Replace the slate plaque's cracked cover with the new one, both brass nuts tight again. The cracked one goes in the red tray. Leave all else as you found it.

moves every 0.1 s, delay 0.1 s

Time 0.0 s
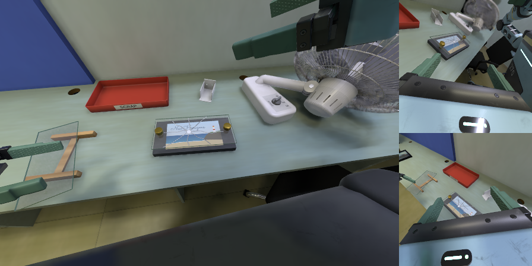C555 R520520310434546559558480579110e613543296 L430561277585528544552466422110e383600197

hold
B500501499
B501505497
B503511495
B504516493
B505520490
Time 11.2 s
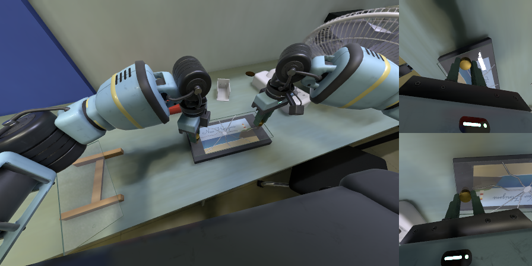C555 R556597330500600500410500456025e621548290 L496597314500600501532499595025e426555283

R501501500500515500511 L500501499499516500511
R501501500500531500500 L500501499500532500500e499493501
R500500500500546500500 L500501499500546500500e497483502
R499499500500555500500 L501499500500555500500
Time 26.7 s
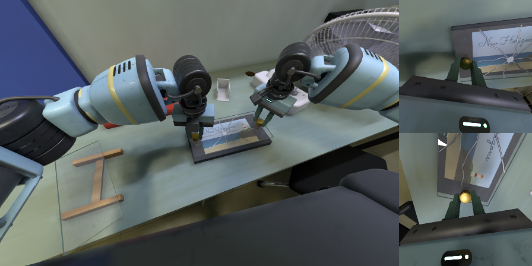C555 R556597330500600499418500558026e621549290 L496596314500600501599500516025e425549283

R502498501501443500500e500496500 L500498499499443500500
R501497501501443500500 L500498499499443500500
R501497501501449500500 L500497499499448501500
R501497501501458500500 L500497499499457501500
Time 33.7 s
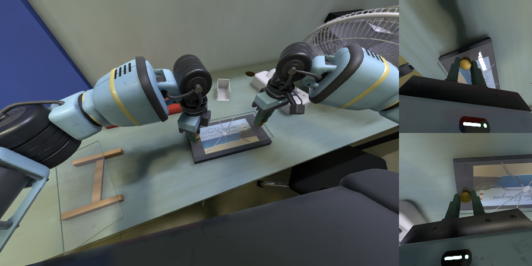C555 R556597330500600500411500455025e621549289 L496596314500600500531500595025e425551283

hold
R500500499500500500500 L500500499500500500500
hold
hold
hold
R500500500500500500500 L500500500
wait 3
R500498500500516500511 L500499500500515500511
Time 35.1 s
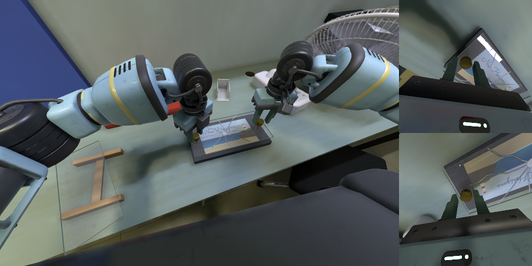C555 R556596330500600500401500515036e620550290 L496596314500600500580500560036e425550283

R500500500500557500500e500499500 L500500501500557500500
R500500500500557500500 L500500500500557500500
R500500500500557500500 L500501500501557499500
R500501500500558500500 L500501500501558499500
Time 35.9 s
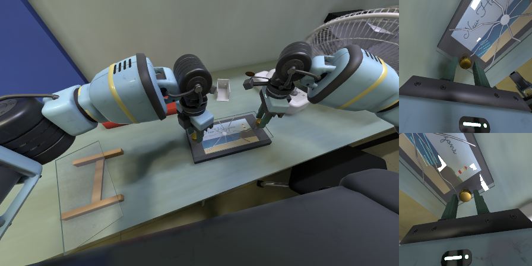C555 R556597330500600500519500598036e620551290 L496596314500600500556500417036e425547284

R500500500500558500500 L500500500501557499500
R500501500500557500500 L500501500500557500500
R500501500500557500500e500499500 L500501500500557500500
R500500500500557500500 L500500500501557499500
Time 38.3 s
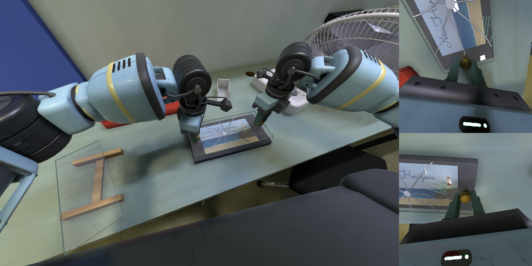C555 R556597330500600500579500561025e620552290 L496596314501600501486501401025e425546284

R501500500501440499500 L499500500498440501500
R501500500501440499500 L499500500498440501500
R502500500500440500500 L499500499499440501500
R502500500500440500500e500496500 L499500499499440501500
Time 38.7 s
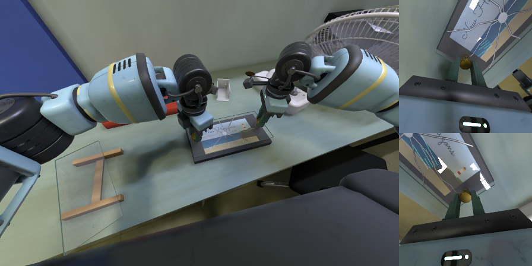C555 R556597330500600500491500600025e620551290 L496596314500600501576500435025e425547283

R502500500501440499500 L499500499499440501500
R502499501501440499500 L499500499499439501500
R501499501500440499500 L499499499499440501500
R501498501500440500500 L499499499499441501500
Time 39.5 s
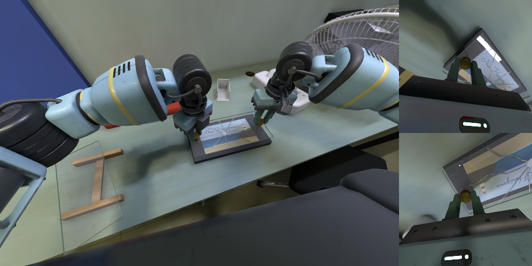C555 R556596330500600500403500477025e621550290 L496596314500600501553500585025e425550283

R500499501500474499500 L500499500499474500500
R500500500
R500500500500498500500
hold
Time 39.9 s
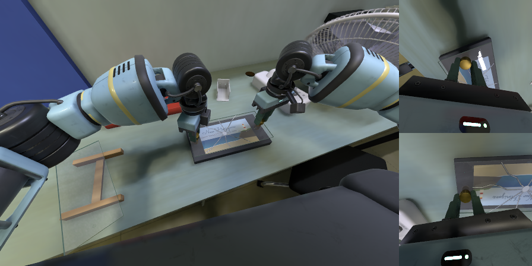C555 R556596330500600500411500455025e621550290 L496595314500600500532500595025e425551283

R500499500
R500495500 L500496500
R500489500500501500500 L500492500
R501486500500505500500 L499490499500502500500
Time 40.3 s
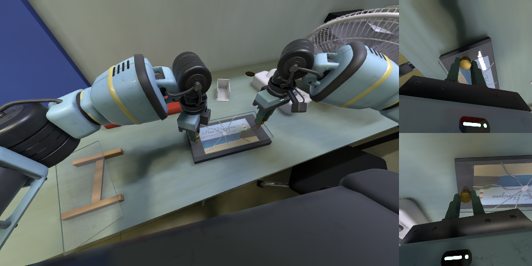C555 R556594330500600500410500455025e621549290 L496594314500600500532500595025e425550283

R503488501500511500500 L497490498500504500500
R507493502500525500500 L495492498500507500500
R509497504500539500500e505495496 L494493498500510500500
R510500504500546500500 L490497496500518500500
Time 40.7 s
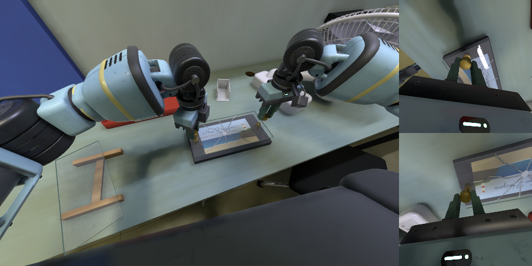C555 R559590331500600500401500490025e622547289 L494590314500600500542500591025e424548283

R511502504500548500500 L484500494500527500500
R511503504500549500500 L481503492500532500500
R511502504500549500500 L482504492500533500500
R512502504500550500500 L482505492500533500500
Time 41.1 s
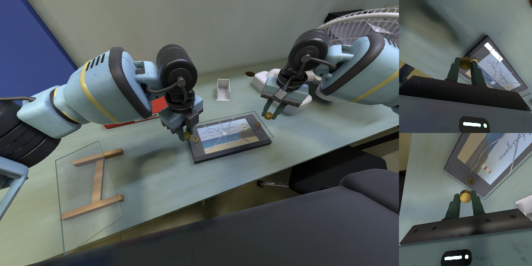C555 R563591333501600500419500558025e623548287 L487591311500600500577500564025e416548281

R512502504500550501500 L483505493500533500500
R511503504500549501500e505498495 L486508494500527500500
R510503504500549500500e504497496 L489512495500519500500
R509504504500549500500 L491516496500513500500
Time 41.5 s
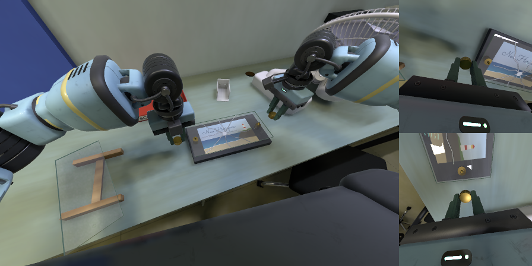C555 R568592334500600500470500596025e625548285 L481594308500600500595500532025e411549279

R508506503500548500500 L494517497500509500500
R508511503500538500500 L496520499500505500500
R509516503500525500500 L498521500
R507524502500512500500 L500518500
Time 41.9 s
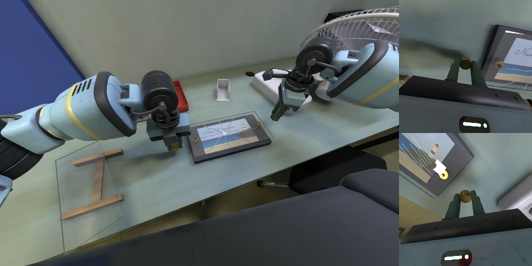C555 R572597336500600500534500594025e627549283 L479603307500600500598500521025e408555277

R503529501500504500500 L500513500
R500525500 L500508500
R500517500 L500507500
R500511500 L500506500
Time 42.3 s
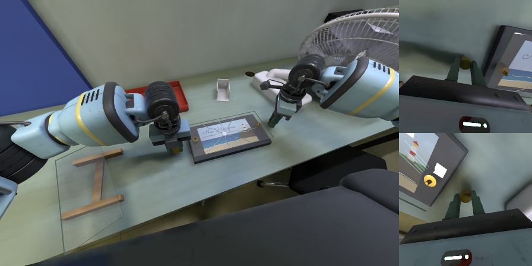C555 R572607336500600500538500593025e627552283 L479608307500600500598500521025e408557276

R500508500 L500505500
hold
hold
hold
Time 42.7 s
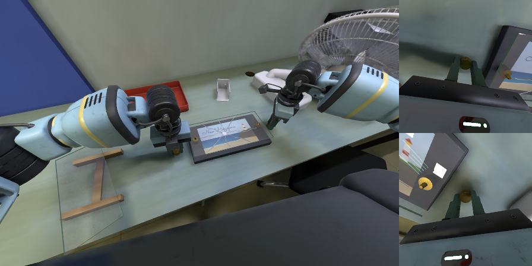C555 R572609336500600500538500593025e627553282 L479609307500600500598500521025e408558276

R500500500500500500519 L500500500500500500516
hold
hold
hold
R500497500 L500498500500500500503
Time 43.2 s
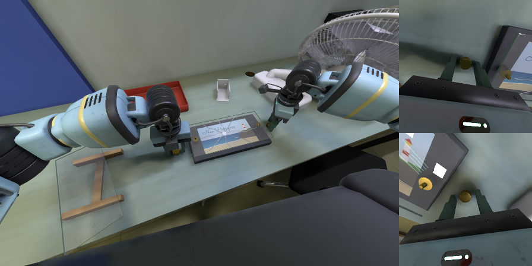C555 R572610336500600500538500593044e627553282 L479609307500600500598500521041e408558276

R500491500 L500492500
R498481499 L501484500501500500500
R495470498501502501500 L504477501502500499500
R493468497503507503507e504486498 L506473502503499499505
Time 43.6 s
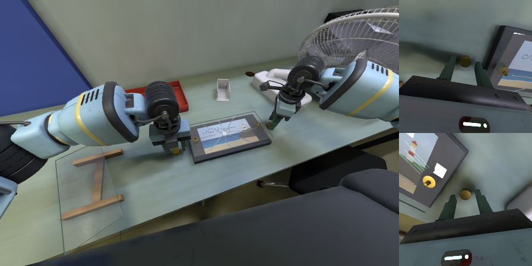C555 R572604336500600500538500593044e627551283 L479604307500600501598500521044e408555277

R491476497507515506500e508490492 L509475504507498499500
R489487497509521509506e511496487 L512481505510498498506
R487492496509524512500 L514487507513498498500
R485493496509525513505 L515491507515497498507
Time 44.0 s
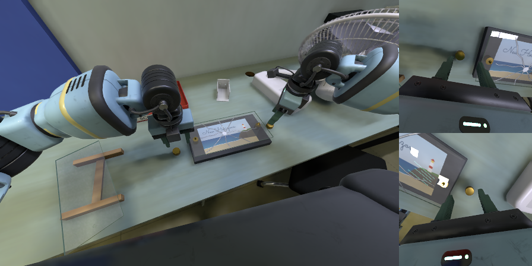C555 R567595335491599512559496580057e631548278 L483595309502599513597495523055e409551278

R484493496508524514500 L516492507516497497500
R484493495507523515506 L516492508516497497506
R484492495506523516500 L517492508515497497500
R485492496505522516506 L517492508515497497506
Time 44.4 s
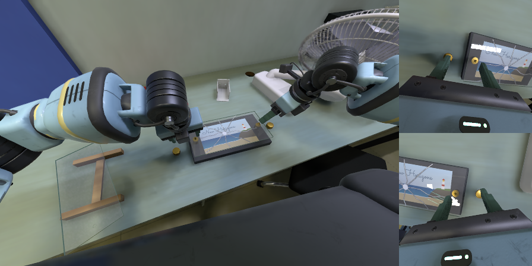C555 R561592333479594527582502558068e635548273 L489592312505594533596487525068e411550279

R485493496505521517500 L516493507514497497500
R487494496504518516500 L513494506512498497500
R491495497502512512500 L509495504509498498500
R495497498501507507500 L505497503505499499500e504496502
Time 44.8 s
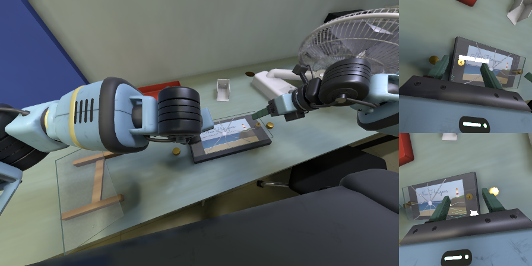C555 R555589331468585542593520531074e638547268 L496588315507585552594477525074e415549281

R498499499 L503499502503500499500
R499500500500501501503
hold
hold
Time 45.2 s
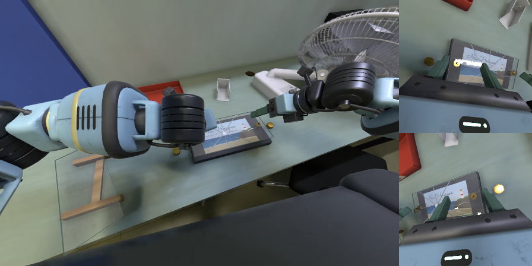C555 R554588330465583544593526525076e638547267 L498587316508582556593474524074e416548281

hold
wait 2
R499507499 L500507499
R498515498501501500500 L500515499
R499519498 L500519500
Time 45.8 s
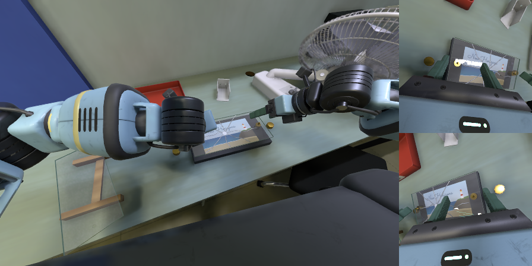C555 R553591330466582545593526525077e638548267 L498590316508582556593474524074e416550281

R499518499500500500500 L500518500
R500516499 L501515500
R499513500 L501513500
R498508499 L503508500
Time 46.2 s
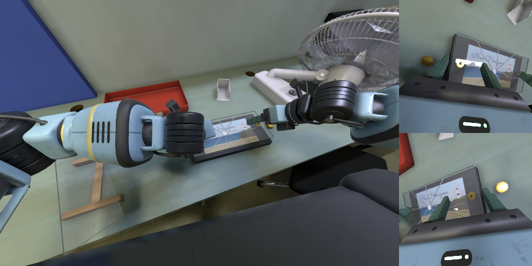C555 R553598330465582545593526525077e638550266 L498597316508582556593474524074e416554280

R496502499e497499504 L504503501
R495500499e498498504 L505500501
R495499499 L505500502
R495500498 L505500502
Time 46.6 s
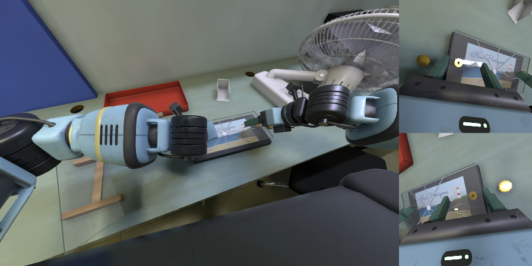C555 R551599329465582545593526525077e637550268 L500598316508582556593474524074e418555281

R494500499 L505500501
R493499498 L507499501
R492499498500500501497 L508499501
R492496498 L508496500
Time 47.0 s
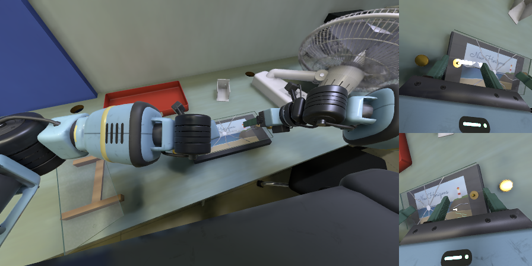C555 R551599329468583546594524524079e637550269 L500598317506583556594476526076e419555281

R491493497 L507493500
R491491497 L507490500
R491491497 L507489500
R492488497499498503500 L508486500
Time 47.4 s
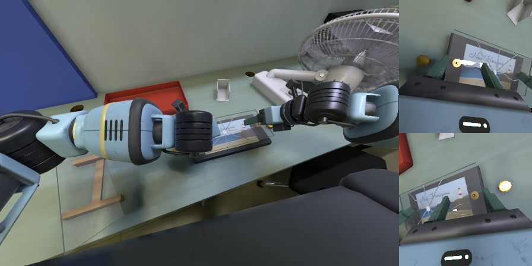C555 R551596330469583546595523523077e637550270 L500596317505583556594477526076e420553282

R492484497 L508483501
R492484497 L508483500
R491486497 L507485500e502490502
R491492497 L507490500
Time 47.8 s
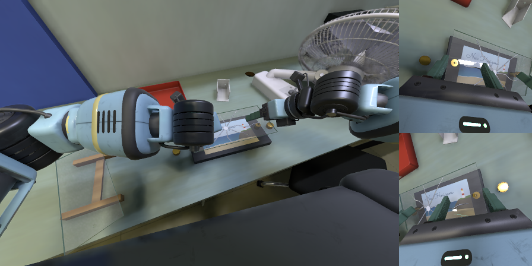C555 R551590330469583546595523523077e637548270 L500590317505583556594477526076e420549282

hold
hold
hold
R486499500 L502498504
R478499504 L494498507
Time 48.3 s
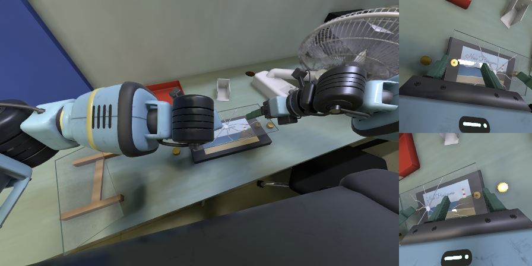C555 R551589330469583546595523523077e636549271 L500589317505583556594477526076e419548282

R465499510 L482498513
R456499515500498503500e470512537 L473498517501501497500
R450499518500497503500e464511540 L467499520
R448499520e461510539 L465498521501501497500
